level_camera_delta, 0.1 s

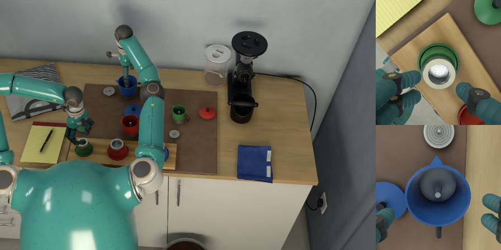R -201 1419 1410, 1 100 0, 2 0 100, 92, tips 0 -55 146, 12 54 147, -12 54 147. L -359 1435 1080, -1 100 0, 66 1 75, 36, tips 0 27 145, 12 -26 146, -12 -26 147. Base. Camera 1551, 3 78 63, 100 -4 0

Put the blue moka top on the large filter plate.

R500500500500501500501t500500500i500500500m500500500 L500500500500500500501t500500500i500500500m500500500 B500500500
